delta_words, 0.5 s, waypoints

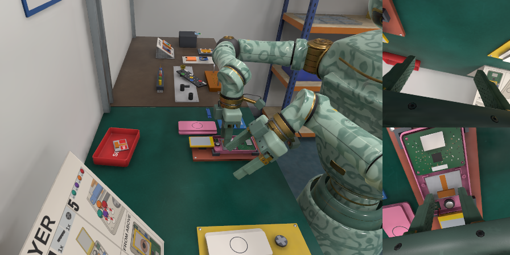R 130 494 686, 0 100 -1, 8 -1 -100, 38. L 130 436 516, -71 70 -5, 7 0 -100, 95. Base. Camera 1338, 2 56 83, 100 -4 0

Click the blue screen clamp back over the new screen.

R left 38 up 15 away 171 tipaway 0 open 13 L right 15 down 38 away 160 tipnear 1 tipleft 10 B500500500
